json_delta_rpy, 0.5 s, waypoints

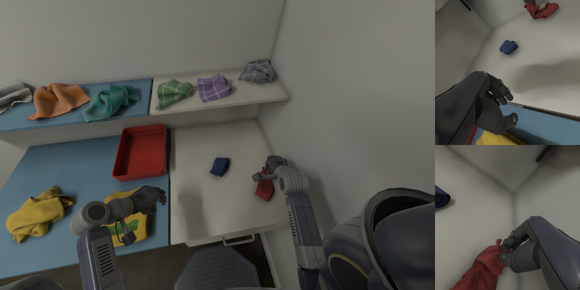R 424 -299 842, 16 -5 -99, 96 -23 17, 0, tips 14 39 124, 21 52 126, 5 50 125, -12 47 121, -27 49 109. L 348 172 851, 6 -7 -100, -64 76 -9, 23, tips 15 -28 124, 21 -66 125, 4 -66 125, -12 -66 121, -28 -68 109. Base. Head -10 52. Camera 111 -18 1490, 60 -10 -79, -17 -98 0

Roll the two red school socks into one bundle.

{"right": {"position": {"x": -38.5, "y": 11.9, "z": -15.0}, "rotation": {"roll": -2.4, "pitch": -10.8, "yaw": -12.0}, "thumb": {"thumb_x": 6.1, "thumb_y": 39.4, "thumb_z": -23.1}, "index": {"index_x": -1.8, "index_y": -23.7, "index_z": -12.4}, "middle": {"middle_x": 0.0, "middle_y": -12.0, "middle_z": -6.9}, "ring": {"ring_x": 0.0, "ring_y": -0.1, "ring_z": 0.0}, "little": {"little_x": -0.4, "little_y": 0.7, "little_z": 0.0}}, "left": {"position": {"x": -0.2, "y": -0.7, "z": -0.1}, "rotation": {"roll": 0.0, "pitch": 0.2, "yaw": 0.5}, "grip": 0.25, "thumb": {"thumb_x": 0.0, "thumb_y": -0.1, "thumb_z": 0.0}, "middle": {"middle_x": -0.1, "middle_y": 0.5, "middle_z": -0.4}, "ring": {"ring_x": 0.0, "ring_y": -0.1, "ring_z": 0.0}, "little": {"little_x": 0.4, "little_y": 0.4, "little_z": -0.6}}, "base": {"forward": 0.0, "left": 0.4, "turn_left": 0.0}}
